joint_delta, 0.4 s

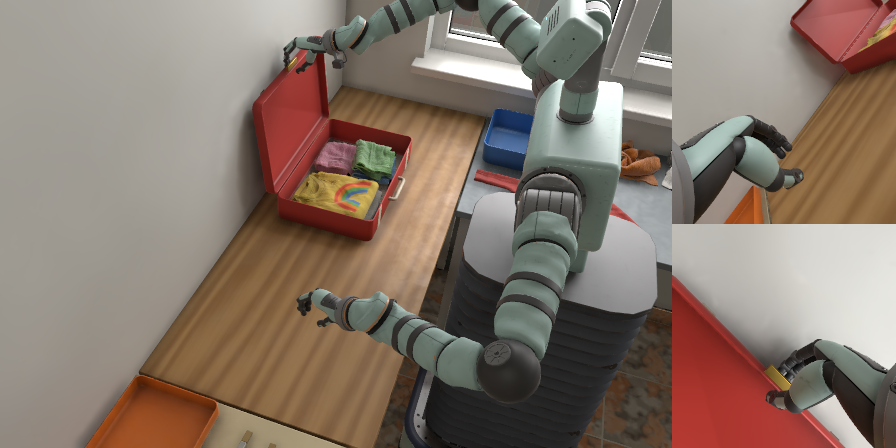R joints 114 58 -122 80 47 -31 105, 721 -254 349, 45 0 -89, 89 0 45, 20, tips 12 24 104, 18 56 105, 3 56 105. L joints -3 83 -23 121 10 -21 74, 431 348 142, 36 -11 -92, -88 28 -38, 25, tips 12 -20 104, 18 -59 105, 3 -58 105. Torso joints 249. Base. Camera 146 1166 1171, 22 -71 -67, -94 -33 4

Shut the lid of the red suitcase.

R513522500540505480503499t500500500i500498500m500499500 L499500501500499500500500t500500500i500500500m500500500
